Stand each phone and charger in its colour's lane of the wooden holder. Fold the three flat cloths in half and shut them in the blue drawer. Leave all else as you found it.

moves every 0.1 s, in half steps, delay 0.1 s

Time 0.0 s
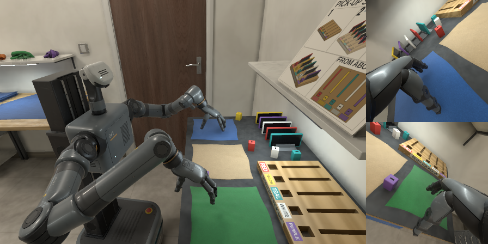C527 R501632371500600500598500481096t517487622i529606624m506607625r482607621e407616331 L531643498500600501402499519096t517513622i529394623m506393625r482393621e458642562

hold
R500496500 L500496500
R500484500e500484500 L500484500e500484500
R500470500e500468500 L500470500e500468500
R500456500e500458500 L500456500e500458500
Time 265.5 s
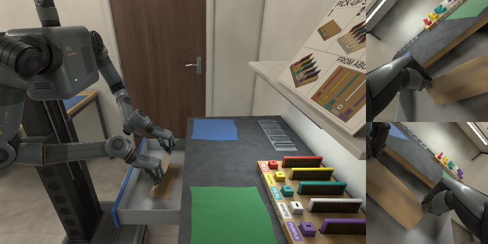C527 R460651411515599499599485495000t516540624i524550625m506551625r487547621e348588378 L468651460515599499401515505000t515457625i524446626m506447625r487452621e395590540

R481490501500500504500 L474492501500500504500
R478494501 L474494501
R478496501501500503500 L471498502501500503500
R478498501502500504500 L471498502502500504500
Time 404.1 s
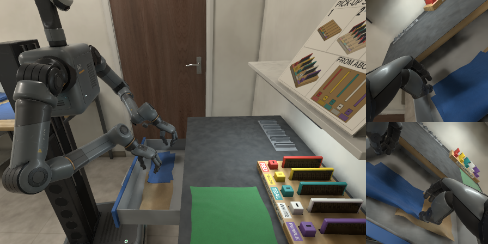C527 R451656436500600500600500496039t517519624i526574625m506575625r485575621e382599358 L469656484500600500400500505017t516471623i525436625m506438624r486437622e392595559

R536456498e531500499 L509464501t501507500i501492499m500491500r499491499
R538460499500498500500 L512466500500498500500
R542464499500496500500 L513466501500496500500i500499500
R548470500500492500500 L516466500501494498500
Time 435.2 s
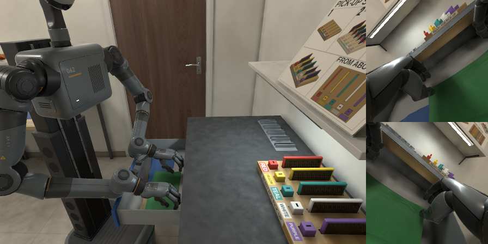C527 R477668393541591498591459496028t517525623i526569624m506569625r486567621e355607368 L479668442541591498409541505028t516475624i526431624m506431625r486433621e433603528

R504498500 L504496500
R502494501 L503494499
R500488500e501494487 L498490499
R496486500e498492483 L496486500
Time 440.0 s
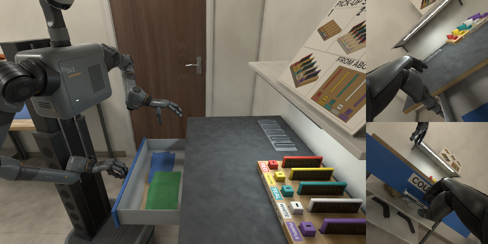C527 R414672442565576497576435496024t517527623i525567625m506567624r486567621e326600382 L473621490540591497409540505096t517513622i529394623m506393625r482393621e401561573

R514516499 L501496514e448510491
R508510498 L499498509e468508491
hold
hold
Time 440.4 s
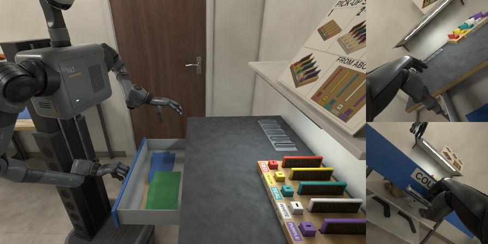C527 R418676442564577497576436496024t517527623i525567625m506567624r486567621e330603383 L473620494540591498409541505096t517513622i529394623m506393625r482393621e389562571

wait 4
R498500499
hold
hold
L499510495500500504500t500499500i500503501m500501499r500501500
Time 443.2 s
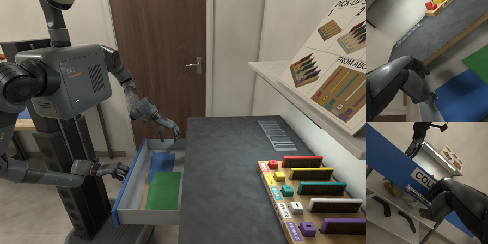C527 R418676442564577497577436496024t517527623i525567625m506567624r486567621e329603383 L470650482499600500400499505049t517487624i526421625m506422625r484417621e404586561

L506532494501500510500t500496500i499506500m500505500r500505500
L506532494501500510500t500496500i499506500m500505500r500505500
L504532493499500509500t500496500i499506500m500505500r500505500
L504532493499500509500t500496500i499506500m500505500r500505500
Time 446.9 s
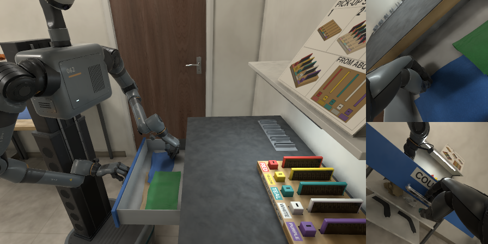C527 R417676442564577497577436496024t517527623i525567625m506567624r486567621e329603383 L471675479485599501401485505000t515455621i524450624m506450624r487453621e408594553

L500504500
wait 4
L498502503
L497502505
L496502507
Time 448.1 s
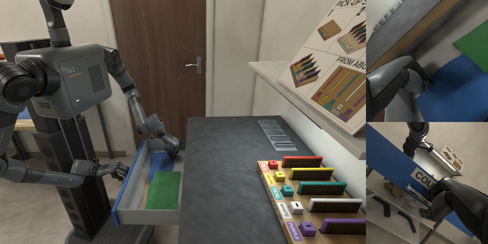C527 R417676442564577497577436496024t517527623i525567625m506567624r486567621e329603383 L470674481485599501401485505000t515455621i524450625m506450624r487453621e407593554

L496502507
L496502507
L495502509
L495502509
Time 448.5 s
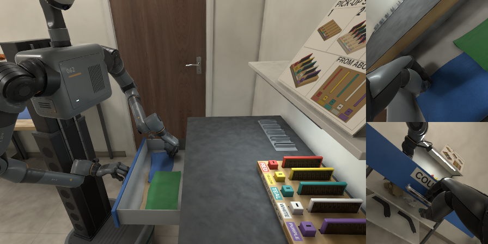C527 R417676442564577497577436496024t517527623i525567625m506567624r486567621e329603383 L469674482485599501401485505000t515455621i524450625m506450624r487453621e407592555

L496502507
L496502507
L496502507
L496502507
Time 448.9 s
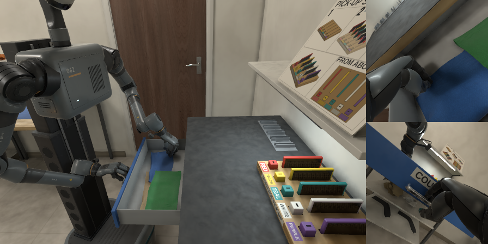C527 R417676442564577497577436496024t517527623i525567625m506567624r486567621e329603383 L468674483485599501401485505000t515455621i524450625m506450624r487453621e406591556

hold
hold
hold
L500496500t505478490i499513494m500505497r500496501
L499490502t503500499i501495500m500488501r499484502
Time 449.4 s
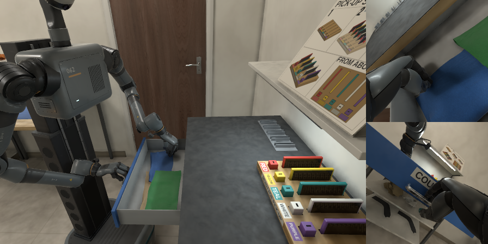C527 R417676442564577497577436496024t517527623i525567625m506567624r486567621e329603383 L468674484485599501401485505000t515455621i524450625m506450624r487453621e405591556

L499482502t500527503i503472501m500470503r497468502
L500474500t499535502i503468501m500468502r497467500
L501466498t501534502i503471500m500479500r498478498
L498460499500500496500m500488498r499489498
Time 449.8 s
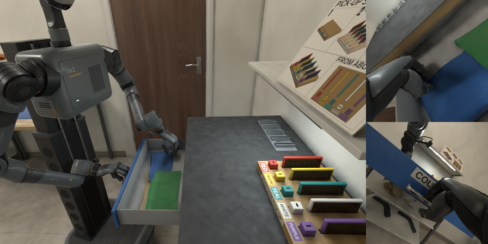C527 R418676442564577497577436496024t517527623i525567625m506567624r486567621e329603383 L468670484485599501401485505041t515480624i526423626m506422627r485421623e405589558

L496454500501500491500r500495499
L494450499500500488500i500498499
L496444500499500486500
L497442501500500484500e486478517
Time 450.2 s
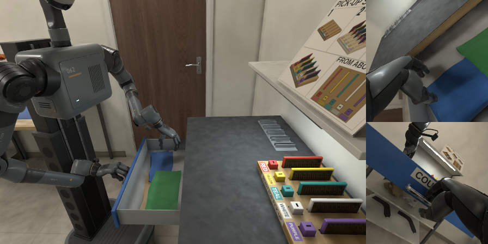C527 R417676442564577497577436496024t517527623i525567625m506567624r486567621e329603383 L467660484492600501400492505062t517492624i527414625m506414625r484414621e402586560

L498442503499500486500e490476517
L501444505499500486500e490476517
L504444509499500486500e490472517
L506444510500500488500
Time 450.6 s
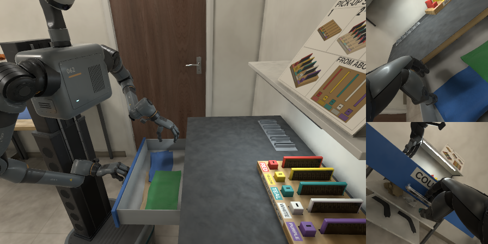C527 R418676442564577497577436496024t517527623i525567625m506567624r486567621e329603383 L468649485502600500400502505062t517493624i527414625m506414625r484414621e400582563

L509444512500500488500
L509448512500500488500
L507462508499500490500
L504476505
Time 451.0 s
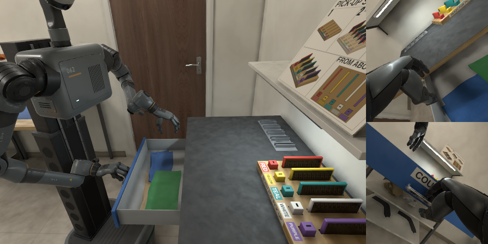C527 R417676442564577497577436496024t517527623i525567625m506567624r486567621e329603383 L470636488512599500401512505062t517493624i527414625m506414625r484414621e398575567

L502484504499500497500
L499486490497502498500e453532477
L497484482497504498500e386580429
L501482498500500496500e346596383
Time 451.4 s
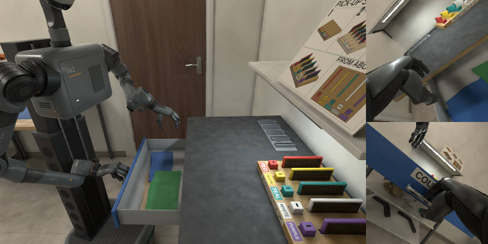C527 R418676442564577497577436496024t517527623i525567625m506567624r486567621e329603383 L471632487514599498401514505062t517493624i527414625m506414625r484414621e386582561

R498500499501500498500 L503486515503498495500e346578351
L503496515e389550364
L503500506501498498500e449522424
Le486506476
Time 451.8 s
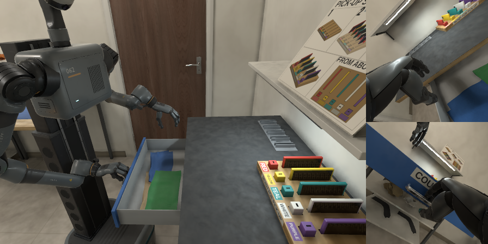C527 R417676441565576497576435496024t517527623i525567625m506567624r486567621e330603383 L471629489516599499401516505062t517493624i527414625m506414625r484414621e363593536

hold
hold
hold
hold
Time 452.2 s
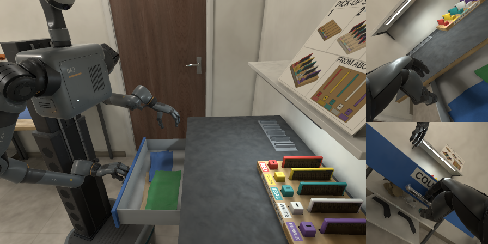C527 R418676442565576497576435496024t517527623i525567625m506567624r486567621e330603383 L471630489517599499401517504062t517493624i527414625m506414625r484414621e363593536

hold
L501500498
hold
hold
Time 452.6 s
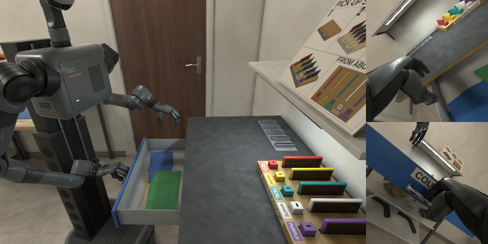C527 R418676442565576497576435496024t517527623i525567625m506567624r486567621e330603383 L471630489517599499401517504062t517493624i527414625m506414625r484414621e363594536

hold
Rt500504500i500495500m500495500r501494500
hold
Ri500495500m500495500r501494499
Rt500503500i499495500m500495500r501494499
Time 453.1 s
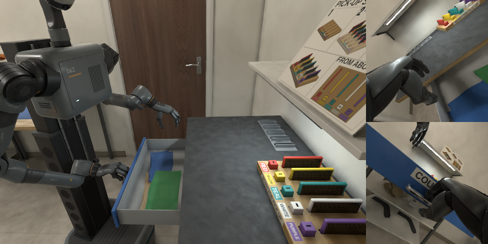C527 R418676442565576497576435496017t517530623i525563625m506563624r486562621e330603383 L471630489517599499401517504062t517493624i527414625m506414625r484414621e363594536

Rt500503500i500495500m500495500r501494500
Rt500503500i499495500m500495500r500500501
Rt500503500i499494500m500495500r500501500
Rt500503500i499494500m500495500
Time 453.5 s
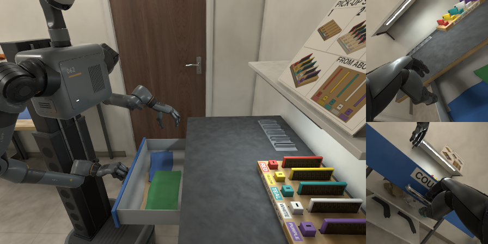C527 R418676442565576497576435496008t517533623i524558625m506557625r486559622e330603383 L471630489516599499401517504062t517493624i527414625m506414625r484414621e363594536

Rt500503500i500499499m500495500
Rt500504500i500500499
Rm500499500
Rt500504500
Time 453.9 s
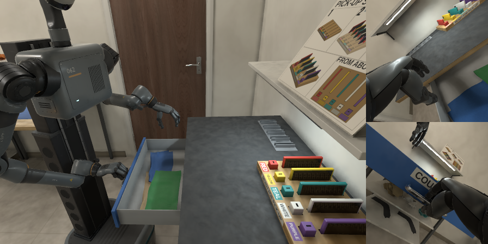C527 R418676442565576497576435496002t517537623i524558625m506553625r486560621e330603383 L471630489516599499401516504062t517493624i527414625m506414625r484414621e363594536

Rt500504500m500500499
hold
Rt500501499i500498499m500498499r500499500
Rt501509496i499492497m500495498r500498499
Rt502520491i499486495m500492497r500496499
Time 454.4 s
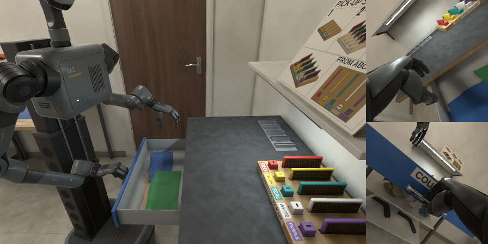C527 R418676442565576497576435496000t517542622i524557624m506553625r486560621e330603383 L471630489516599499401516504062t517493624i527414625m506414625r484414621e363594536

Rt504528486i498482492m500489495r500495498
hold
Rt504525487i499483492r500496499
Rr500497499
hold
Rr500497499
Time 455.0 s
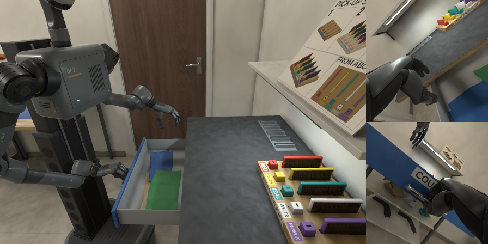C527 R418677442564576497576436496000t517545621i524555624m506550624r487557620e330603383 L471630489516599499401516504062t517493624i527414625m506414625r484414621e363594536

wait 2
R500496500
R504496500
R510496499
R519496499r500497499
R529494498t504525486
R540494498
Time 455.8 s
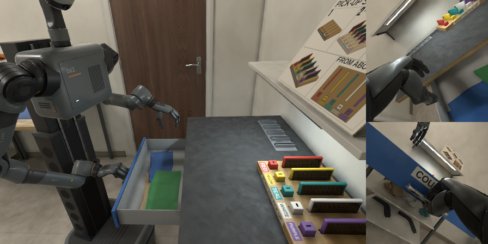C527 R419677442564577497577436497000t516544622i524552623m506549624r487554620e331604383 L471630489517599499401517504062t517493624i527414625m506414625r484414621e363594536

R550492497r500499500
R559492497i499486494r500499500
R562494497
R565494496r500499500
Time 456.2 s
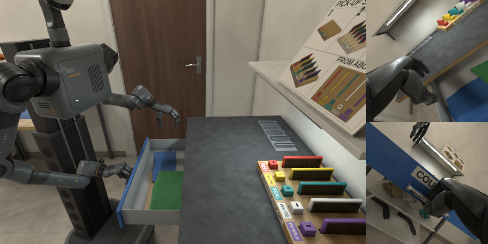C527 R427677441565576497576435497000t516544621i524551623m506549623r487553619e335606384 L471630489517599499401517504062t517493624i527414625m506414625r484414621e363594536

R565496496r500499500
R567496495r500499500
R567494495t505525488i499488494
R569492496t504524489i499489494m500496497
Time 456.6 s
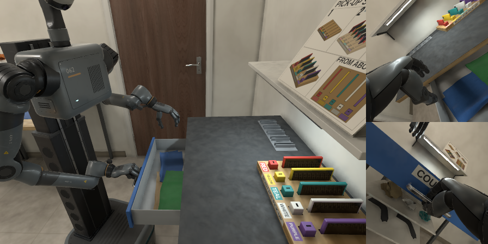C527 R438678441565576497576435497000t516543621i524551623m506547623r487552619e342609385 L471630489517599499401517504062t517493624i527414625m506414625r484414621e363594536

R569494496t505527486i499487493m500495496r500499500
R567496495
R566496497m500495497
R566496497r500499500
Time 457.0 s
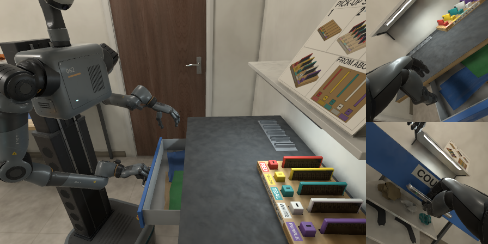C527 R449678440565576497576435497000t516543621i524551623m506547622r487551619e349611387 L471630489517599499401517504062t517493624i527414625m506414625r484414621e363593536

R566496497502500501500
R566498497r500499500
R565498496r500499500
R562500497
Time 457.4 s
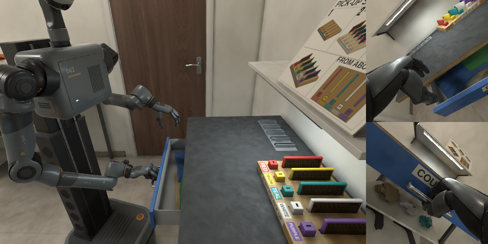C527 R460679440565576497576435496000t516544621i524551623m506546622r487550619e357613388 L471630489517599499401517504062t517493624i527414625m506414625r484414621e363594536

R560500496500500500500r500499500
R556500495
R550500497r500499500
R546500497r500499500
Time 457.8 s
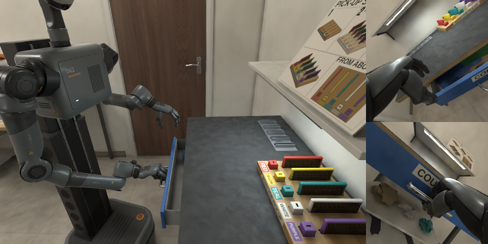C527 R469679439566575497575434497000t516544621i524551623m506546622r487549619e364614390 L471630489517599499401517504062t517493624i527414625m506414625r484414621e363594536

R540500498
R536500498r500499500
R532502497
R526502499r500499500
